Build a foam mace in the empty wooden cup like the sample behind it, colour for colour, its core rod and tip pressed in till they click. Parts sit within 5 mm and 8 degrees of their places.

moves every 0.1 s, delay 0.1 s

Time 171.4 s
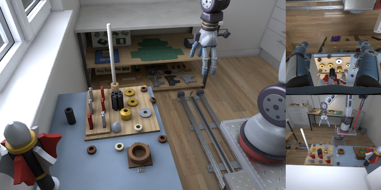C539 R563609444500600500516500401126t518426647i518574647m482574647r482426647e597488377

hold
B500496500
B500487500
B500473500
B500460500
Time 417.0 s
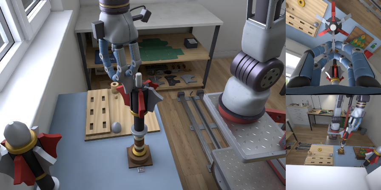C539 R485567358500600501565500424002t519492645i518510645m482507646r482496646e571491393

R501527501500501500500
R500535501
R500535501500501500500
R500528500500501500500
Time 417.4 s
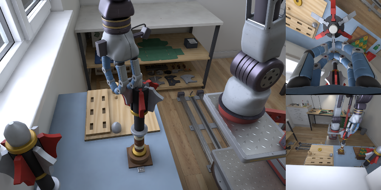C539 R485579359500600501564500423002t519492645i518510645m482507646r482496646e570492393

R500518500
R499511500
R499505500
hold
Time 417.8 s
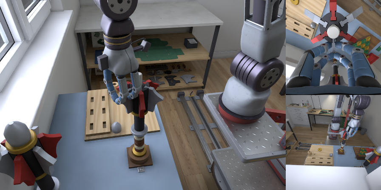C539 R485586359500600501563500423002t519492645i518510645m482507646r482496646e567492392

hold
hold
Rt500507497i500491497m500488495r500513494
R500501500t500502499i500497499m500496498r500504498
Rt500499500i500501500m500501500r500499500
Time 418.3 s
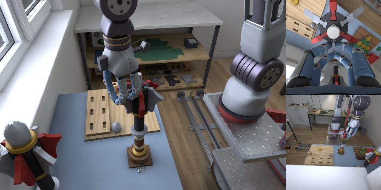C539 R485586359500600501563500423003t519492645i518511645m482507646r482496646e567492392

hold
R500500500t500499500
R500499500i500500499m500501500r500499500
R500498500t500497500i500503500m500503500r500497500
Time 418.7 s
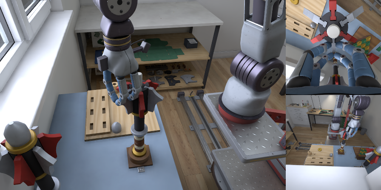C539 R485586359500600501563500423007t519489646i518513645m482509646r482494647e567492392

R500497499t500492500i500508500m500509500r500491500
R499493499t500487500i500513501m500512500r500485500
R497488498t500487501i500514501m500514500r500484500
R495480498500502499500t500488501i500513501m500513501r500485500
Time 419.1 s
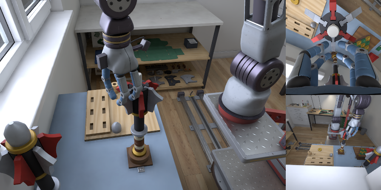C539 R484584358500600501563500423027t519479646i518522646m482518646r482484647e567492392

R493475499501505498500t500489501i500512501m500513501r500486500
R489481507504513495500t500489500i500512500m500512500r500487500
R485491515506521491500t500489500i500512500m500512500r500488500
R482500520506527488500t500489500i500512500m500512500r500488500
